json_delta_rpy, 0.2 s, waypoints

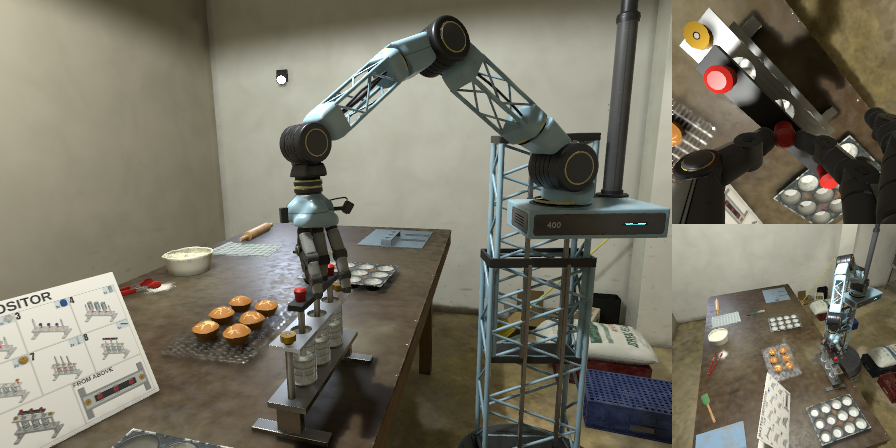R 477 -663 276, 4 3 -100, 87 49 5, 17, tips 0 -21 174, 30 92 177, 0 19 177, -30 92 177. Base. Camera 1361 -529 566, -98 -9 -20, -9 100 -3

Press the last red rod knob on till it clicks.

{"arm": {"position": {"x": -0.2, "y": 0.6, "z": 9.7}, "rotation": {"roll": -0.2, "pitch": 0.0, "yaw": 0.0}, "grip": 0.01, "thumb": {"thumb_x": 0.0, "thumb_y": 15.0, "thumb_z": -5.0}, "index": {"index_x": 0.0, "index_y": -3.1, "index_z": 1.4}, "middle": {"middle_x": 0.0, "middle_y": -26.0, "middle_z": -11.0}, "ring": {"ring_x": 0.0, "ring_y": -2.2, "ring_z": 0.9}}}
